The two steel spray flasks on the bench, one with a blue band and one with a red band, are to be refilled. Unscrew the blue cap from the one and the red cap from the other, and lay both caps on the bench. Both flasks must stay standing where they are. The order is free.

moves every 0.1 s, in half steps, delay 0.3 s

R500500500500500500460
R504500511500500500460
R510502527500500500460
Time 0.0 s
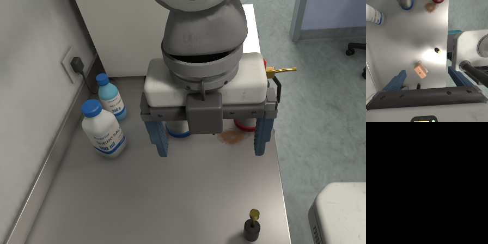C549 R498576299499600500600501495110e591509296

R518506553500504500500
R527510577500508500460
R533510597500512500460
R537510605500514500460
R538512607501516498461
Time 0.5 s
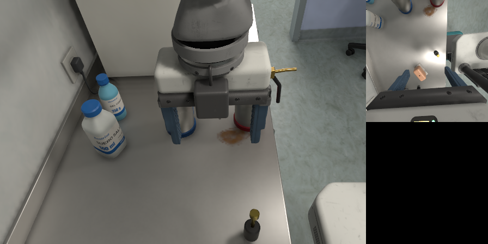C549 R501577306499600500600501493087e593508296

R538512607501516498500
R536512609501514498500
R536512609500514500500
R536512609502516501500
R536512609503516500500
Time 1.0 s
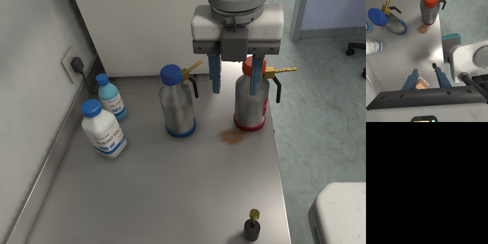C549 R510579330500600499598500482046e596508299

R539514608501516498500
R536516609501514498500
R534518605501514498500
R533520597503512500500
R525526573503508500500
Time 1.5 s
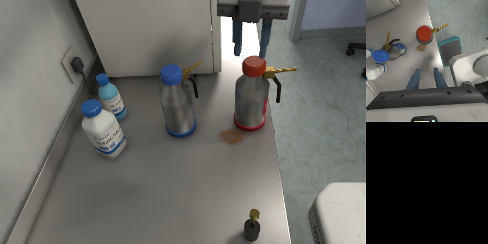C549 R521583360500600499595500468034e594509304

R516528549
R508520523500502500500
hold
hold
hold
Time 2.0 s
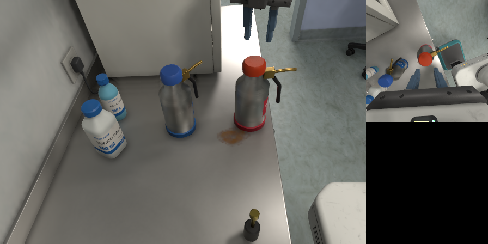C549 R527588378500600500592500461034e590510312

R500500500
hold
R499510502
R498526503
R495544506
R496556509
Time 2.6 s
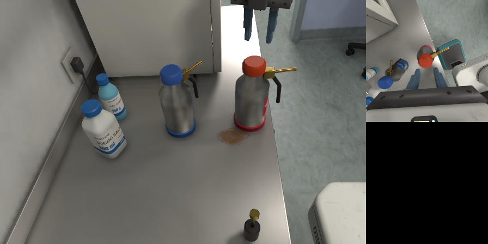C549 R528589379500600500592500461034e590511313

R498556506501500498500
R498546503
R500534500
R500526500
R500518500
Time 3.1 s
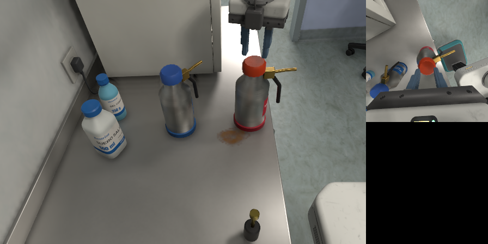C549 R527601381500600500592500461034e587512316

R500512500
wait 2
R500518500497500498500
R501526498
R501530498496500495500
R501536498
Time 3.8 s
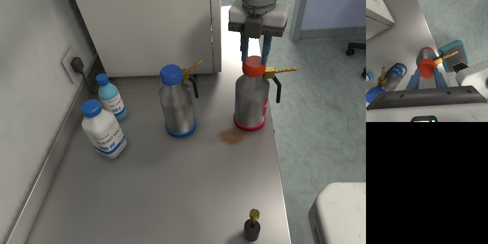C549 R527605381500600501592500461034e586512317

R501540498
R501542498
R501544498
R501544498494498495500
R501544498494490495500
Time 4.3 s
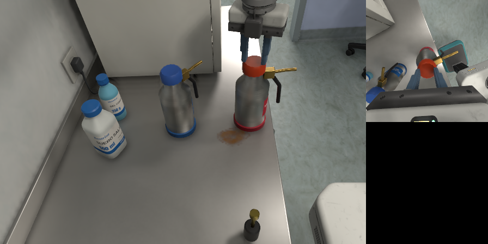C549 R527605381500600501592500461034e585512318

R501546498495478494500
R501544498496460495500
R496502505500500500500
hold
R496504505
hold
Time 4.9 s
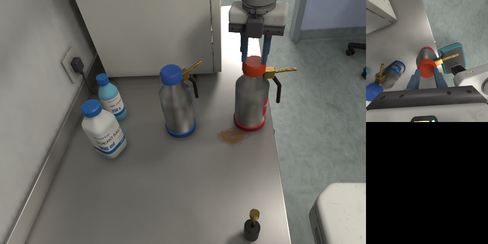C549 R527605381500600500596500472034e585512318

hold
hold
R501502498
R502496497
R502490497498500499500
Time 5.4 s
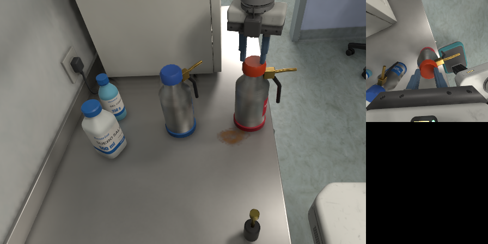C549 R526604382500600500594500465034e585513318

R505484496
R505486496
R504492498
hold
hold
hold
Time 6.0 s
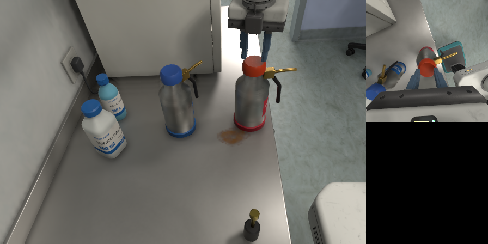C549 R527602381500600500594500465034e586512317

hold
R500508500
R500516500
R499522502
R499520502
R500514500
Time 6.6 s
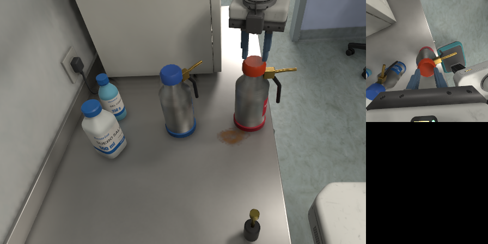C549 R527602381500600500594500465034e586512317

hold
hold
R500520500
R500524500498500496500
R500528500
R500532500495500496500
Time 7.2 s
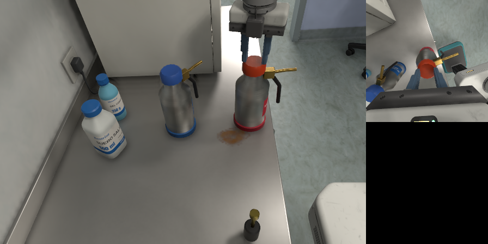C549 R527604381500600500594500465034e586512317

R500534500
R500536500
R500538500
R500538500496498495500
R500540500496490495500
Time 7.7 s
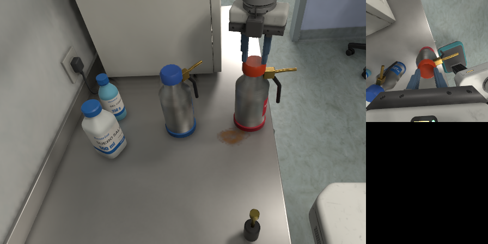C549 R527604381500600500594500465034e585512318

R500540500496480495500
R500540500496464495500
R500538500495448496500
R502538501495432496500
R502536501495422496500
R502536501495416496500
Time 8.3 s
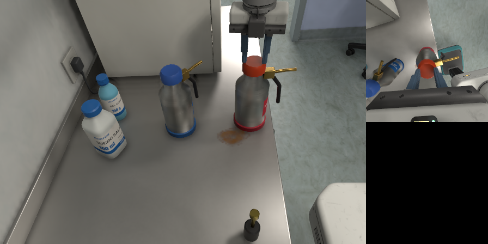C549 R527604381500600500598500481034e585512318

R502534501495420496500
R502528501497434498500
R500522503498452499500
R500514503501468498500
R500508503501480498500
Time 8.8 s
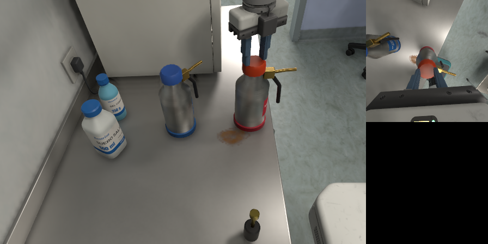C549 R527604381500600499590500544034e585513318

R500498503500490500500
R500490500500496500500
R500490500
R500494500
hold
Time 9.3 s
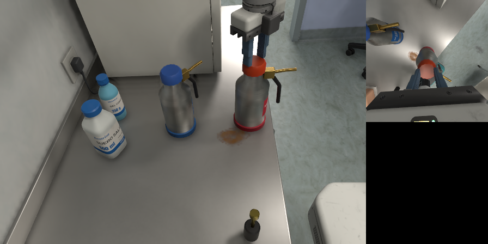C549 R527604381500600500579500561034e585513317

hold
hold
R501500498500524500530
R501500498500550500500
R501500498502578501500
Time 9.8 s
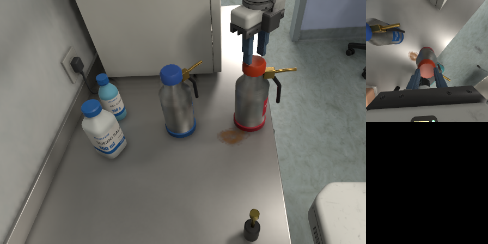C549 R527603381500600500579500561034e586512317

R500500497502594501500
R498502499500598500500
R500506500500592500500
R500516500500574500500
R501524498500554500500
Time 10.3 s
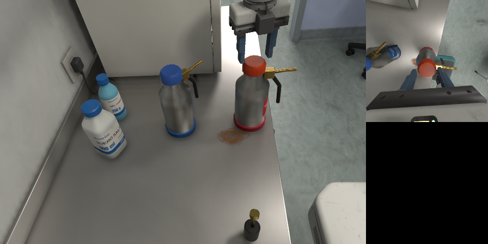C549 R527603381500600500600500509058e586512317

R500526500500530500500
R500524500
R500518500500502500500
R501512498
hold
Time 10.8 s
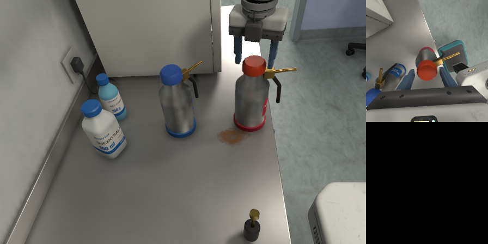C549 R527607381500600500592500461064e585512318

hold
hold
R500500500500500500460
R500500500500500500460
R500500500500500500460
R500500500500500500460
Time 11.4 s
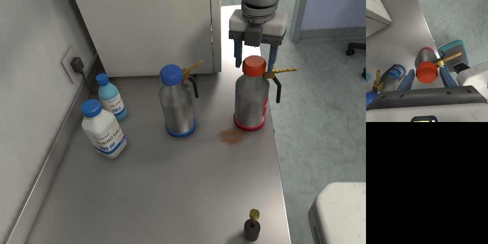C549 R527609381500600500592500460064e584513318

R500500500500500500490
R500500500500500500490
R500504500500500500490
R500510500498500499500
R500514500498494499500
R500518500498482499500
R500520500498464499500
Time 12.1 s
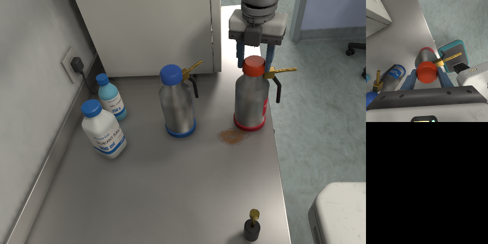C549 R527610381500600500592500460052e584513319

R500520500498444499500
R500518500498420499500
R500518500498400499500
R500518500498386499500
R500518500496382499500
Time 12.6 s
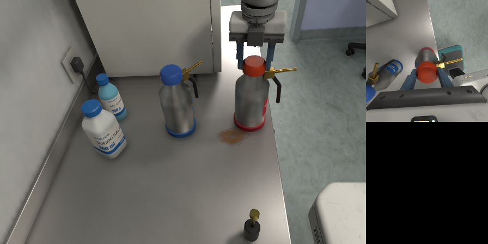C549 R527609381500600500598500482052e584513319

R500518500496382499500
R500518500497382500500
R500516500497380500500
R500516500496380499500
R500516500496382499500
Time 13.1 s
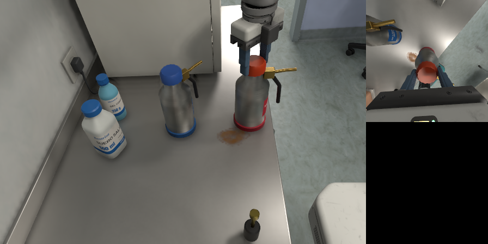C549 R527609381500600500579500561052e584513319

R500516500496382499500
R500516500496380499500
R500516500496380499500
R500516500496382499500
R500516500494382498500
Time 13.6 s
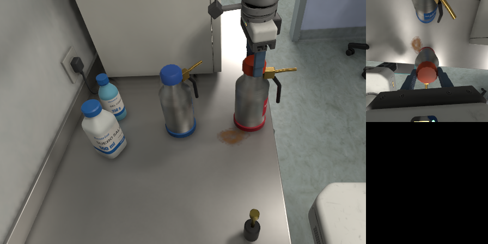C549 R527609381500600501480499598052e584513319

R500516500494382498500
R500514500494380498500
R500514500497388498500
R500514500497402498500
R500510500498424499500
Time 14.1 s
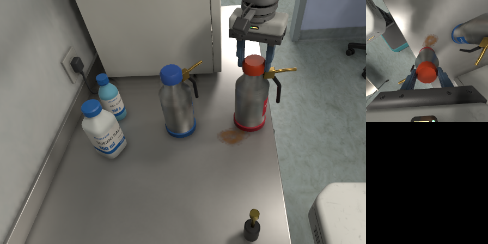C549 R527609381500600500406499534052e584513319

R500504500498444499500
R500494500500464500500
R500482500
R500474500
R500474500
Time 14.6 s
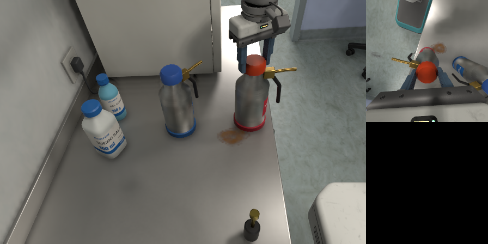C549 R527609381500600500408500460052e584513319

R500482500
R500490500
hold
hold
hold
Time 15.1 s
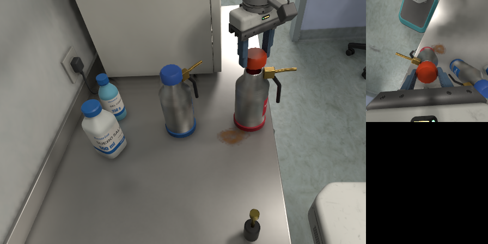C549 R527604381500600500411500454052e586512317

R491500486500502500500
R478498469500508500500
R464496448500526500500
R453494436500544500500
R447494426500556500500
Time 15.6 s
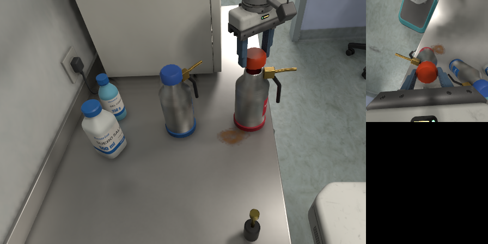C549 R526604380500600500411500454052e586512317

R447494426500562500500
R447498426500566500500
R449502428500566500500
R449512430500566500500
R453526433499566502500
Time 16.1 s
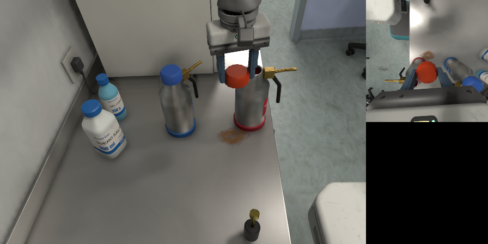C549 R513602363500600500400500495052e584512312

R458546442499566502500
R466562452500566500500
R476574465500566500500
R485582477500566500500
R493588490500566500500
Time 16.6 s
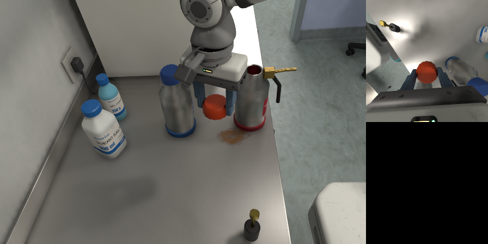C549 R502607348500600500411500546052e578513309

R497590498500566500500
R500590500500564500500
R503590500502562501500
R503594500502546501500
R500594500500530500500
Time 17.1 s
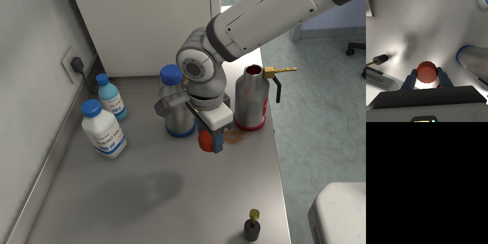C549 R498631343500600500456500590052e568517312

R500578500499514502500
R500556500
R503536500
R500524500
R500514500
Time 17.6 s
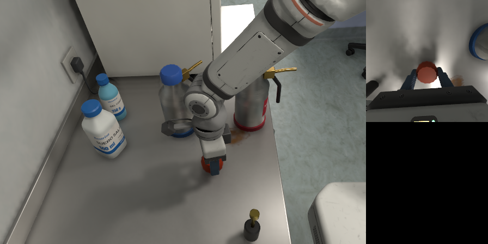C549 R498653343500600500484500599052e556524317

hold
hold
R500508500501500498512
hold
R500508500500500500500
hold
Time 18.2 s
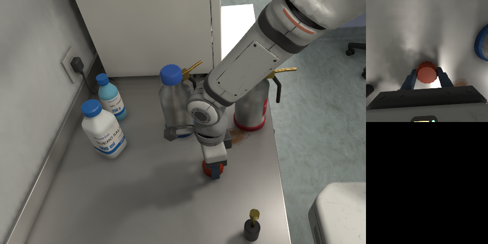C549 R498656343499600500484500599052e553526319

hold
hold
R499488502
R500472500
R500446500
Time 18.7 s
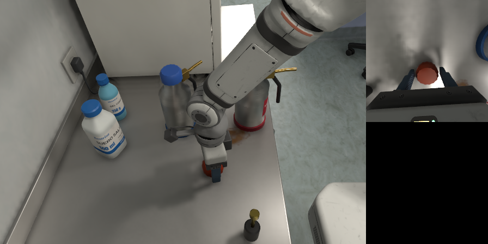C549 R498657342500600500484500599064e552527319

R500420500
R500398500500514500500
R500390500500534500500
R500390500500552500500
R499392502501562498500
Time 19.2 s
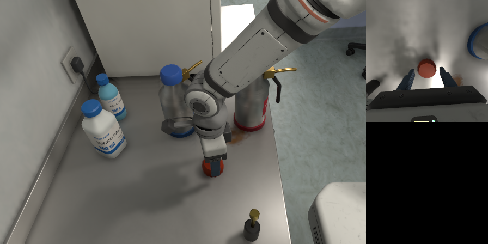C549 R498648343499600500484500599064e558522316

R499394502501568498500
R499394502498572499500
R495396506500572500500
R491396516500572500500
R481404529500572500500
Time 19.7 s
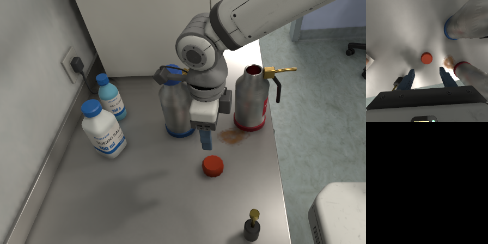C549 R498620343500600501528500596064e572515310

R473414547500572500500
R461434563500570500500
R453454577500570500500
R446476587500572500500
R444494593500572500500
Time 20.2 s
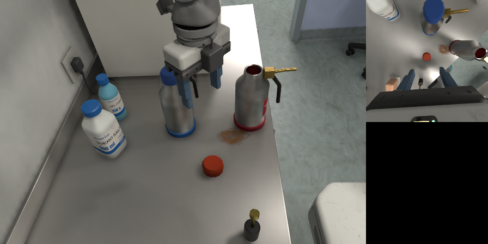C549 R495594348499600500579500561064e577513309

R446506590500566500500
R449512586500558500500
R459516569502542501500
R471522546502524501500
R486520522
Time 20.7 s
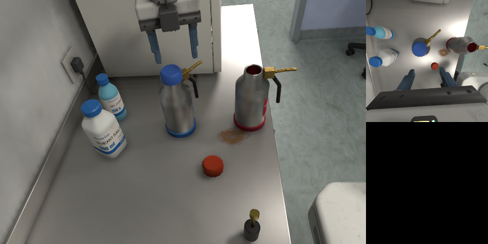C549 R484588367500600500600500510064e562522322

R496512509
hold
hold
hold
hold
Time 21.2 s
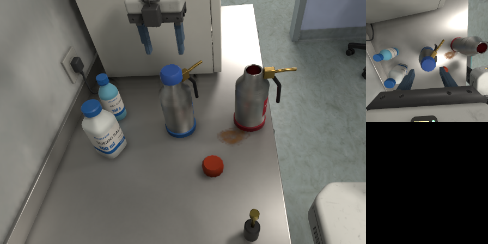C549 R476593381500600500599500484064e554529329

R501508496500500500470
R502520494
R502528494
R504528495
R504528495
R502528497
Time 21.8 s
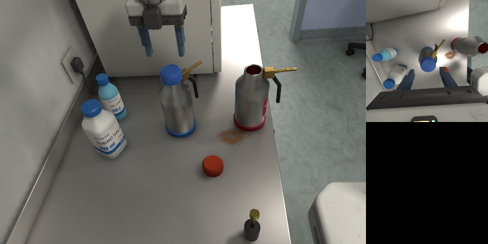C549 R477594380500600500599500484064e554529329

R501528498500500497500
R500526500
R501524498
R501520498
R500512500
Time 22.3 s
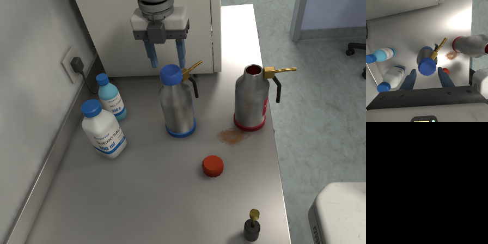C549 R477601379500600500599500484055e554529329

R500512500
hold
hold
R501518498498500496500
R501526498496500495500
R501530498
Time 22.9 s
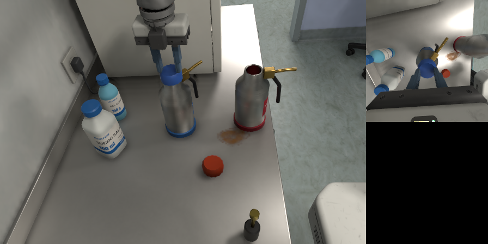C549 R477604379500600501599500484034e554529329

R501536498496500495500
R501540498
R501542498496500492500
R501544498
hold
R501546498496490492500
R501546498495478494500
